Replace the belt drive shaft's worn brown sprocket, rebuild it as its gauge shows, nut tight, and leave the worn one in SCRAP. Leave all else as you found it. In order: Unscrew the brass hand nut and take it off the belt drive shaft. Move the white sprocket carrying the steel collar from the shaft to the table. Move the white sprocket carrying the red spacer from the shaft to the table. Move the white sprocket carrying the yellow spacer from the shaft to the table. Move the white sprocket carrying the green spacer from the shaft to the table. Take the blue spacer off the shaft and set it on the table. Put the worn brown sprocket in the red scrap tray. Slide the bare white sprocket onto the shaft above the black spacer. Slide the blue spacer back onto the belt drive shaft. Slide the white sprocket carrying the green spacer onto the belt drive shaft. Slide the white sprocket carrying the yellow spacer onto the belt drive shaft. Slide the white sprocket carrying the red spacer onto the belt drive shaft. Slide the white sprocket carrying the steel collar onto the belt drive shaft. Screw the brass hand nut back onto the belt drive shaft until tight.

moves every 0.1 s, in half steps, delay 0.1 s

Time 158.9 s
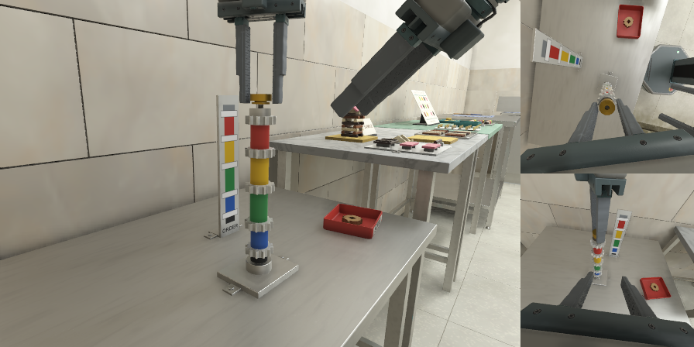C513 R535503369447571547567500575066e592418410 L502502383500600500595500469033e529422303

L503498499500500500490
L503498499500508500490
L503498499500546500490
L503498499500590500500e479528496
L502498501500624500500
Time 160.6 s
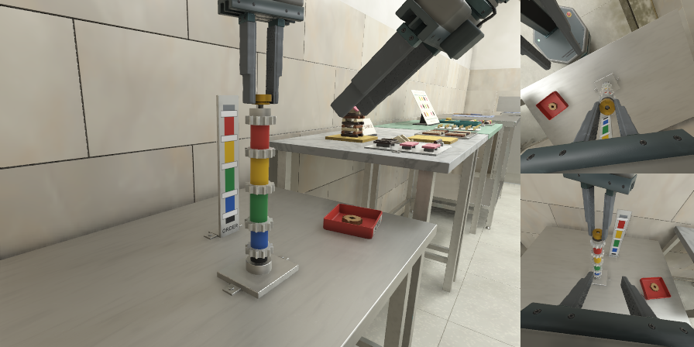C513 R535503369447571547567500575066e592418410 L502502383500600500411500455033e518439300

L503498499498652499500
L503498499498652499500e488532507
L503498499500652500500
L503498499500652500500e491526511
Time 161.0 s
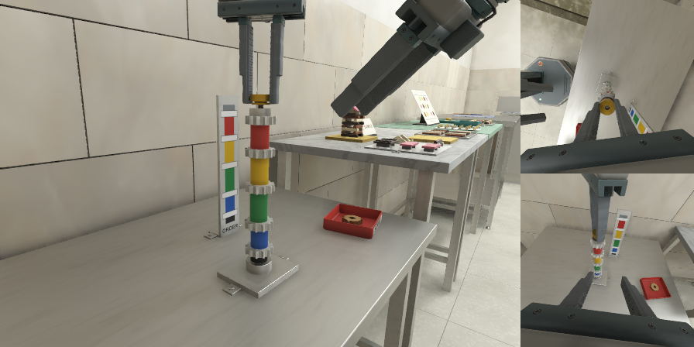C513 R535503369447571547567500575066e592418410 L502502383500600500406500534033e515444300

L502498501499654502500
L502498501499654502500
L502498501499652502500e492524512
L502498501499652502500
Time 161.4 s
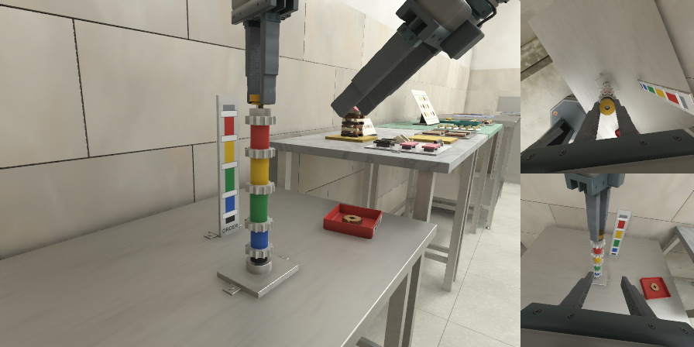C513 R535503369447571547567500575066e592418410 L502502383500600500460500592033e514449300

L502498501499652502500
L502498501499652502500e493522510
L502498501499652502500
L502498501499652502500
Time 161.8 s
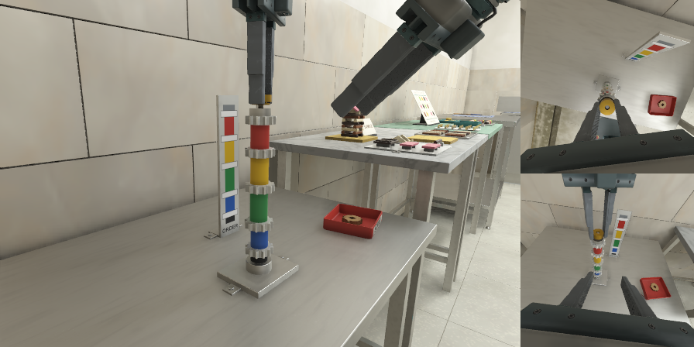C513 R535503369447571547567500575066e592418410 L502502383500600500539500592033e513452301

L502498501499646502500e496520509
L502498501499608502500
hold
hold
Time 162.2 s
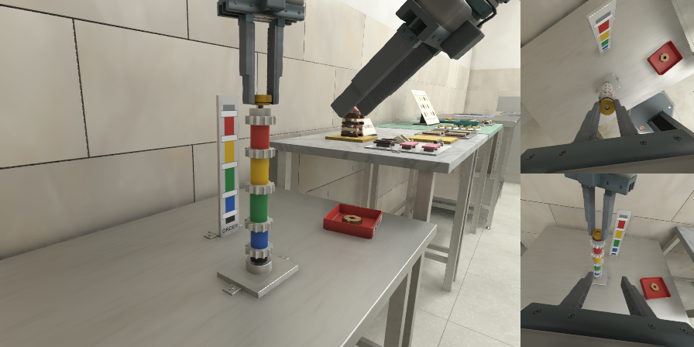C513 R535504369447571547567500575066e592418410 L502502383500600500592500540033e512455302

hold
hold
hold
L503498502499500502513
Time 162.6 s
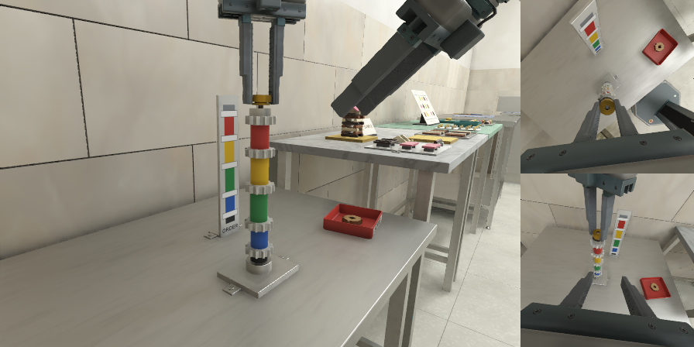C513 R535503369447571547567500575066e592418410 L502502383500600500596500529033e512455302

hold
hold
L503498499500500500500
L503498499500494500500
